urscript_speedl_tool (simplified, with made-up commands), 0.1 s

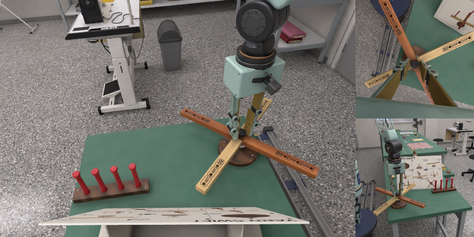R 170 517 499, 1 100 0, -95 0 -32, 37. Camera 623, -4 68 73, 100 5 0

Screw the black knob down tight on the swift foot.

speedl(in_tool([0.000, 0.001, 0.003, 0.01, 0.00, -0.11]), a=5)
rq_move(202)
